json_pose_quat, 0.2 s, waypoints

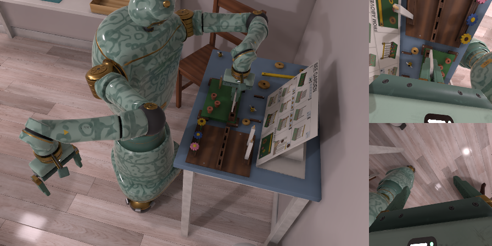R 242 -565 227, 0 0 -100, 0 -100 0, 110. L 460 95 177, 1 -1 -100, -93 -36 0, 5. Base. Camera 799 -743 1038, -37 54 -76, 80 59 3
{"right": {"position": [0.242, -0.565, 0.227], "rotation": [0.001, -1.000, 0.000, 0.001], "gripper": 0.110}, "left": {"position": [0.460, 0.095, 0.177], "rotation": [0.001, 0.826, -0.564, 0.005], "gripper": 0.005}, "base": [0.000, 0.000, 0.000]}

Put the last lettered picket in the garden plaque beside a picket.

{"right": {"position": [0.242, -0.566, 0.227], "rotation": [0.000, -1.000, 0.000, 0.000]}, "left": {"position": [0.446, 0.138, 0.199], "rotation": [0.000, 0.826, -0.563, -0.001], "gripper": 0.000}}
